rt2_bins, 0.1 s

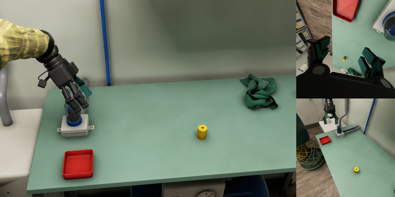R 655 -106 1115, 9 -54 -84, 79 55 -26, 91. Camera -5 -762 1824, 68 41 -61, 52 -86 0

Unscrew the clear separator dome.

0 133 139 125 147 116 93 46
